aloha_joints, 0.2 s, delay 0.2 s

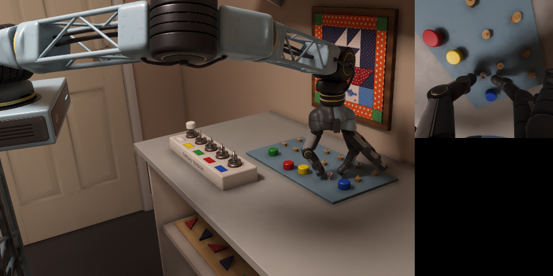R joints 42 82 69 81 -78 71 50, 834 -85 41, 0 0 -100, 97 -25 0, 31, tips 0 -28 175, 30 124 157, 0 26 178, -30 123 158. Torso joints 569. Base. Camera 351 -1066 541, 15 93 -35, 98 -19 -8
[0.741, 1.432, 1.205, 1.421, -1.366, 1.236, 0.873, 0.20, 0.000, -0.028, 0.175, 0.030, 0.124, 0.157, 0.000, 0.026, 0.178, -0.030, 0.123, 0.158, 0.569, 0.000, 0.000, 0.000]

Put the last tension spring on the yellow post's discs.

[0.741, 1.450, 1.207, 1.417, -1.384, 1.235, 0.876, 0.20, 0.000, -0.028, 0.175, 0.030, 0.124, 0.158, 0.000, 0.025, 0.178, -0.030, 0.126, 0.156, 0.569, 0.000, 0.000, 0.000]
